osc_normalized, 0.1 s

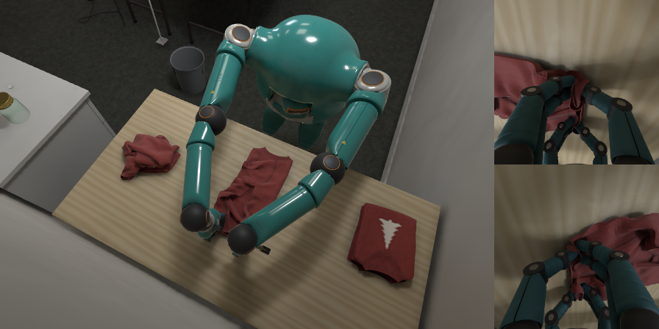R 648 -42 19, -19 7 -98, -98 -1 19, 0, tips 0 -6 143, 12 7 145, -12 8 146. L 649 54 20, -18 -8 -98, 98 -3 -18, 3, tips 0 10 143, 12 -10 145, -12 -10 146. Base. Camera 818 139 950, -41 -18 -90, -43 90 1

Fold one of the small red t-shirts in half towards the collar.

[0.006, 0.000, 0.001, 0.000, -0.007, 0.000, 1.00, 0.000, 0.000, 0.000, 0.000, 0.000, 0.000, 0.000, 0.000, 0.000, 0.001, 0.000, 0.004, -0.001, -0.007, -0.001, 1.00, 0.000, 0.000, 0.000, 0.000, 0.000, 0.000, 0.000, 0.000, 0.000, 0.000, 0.000, 0.000]
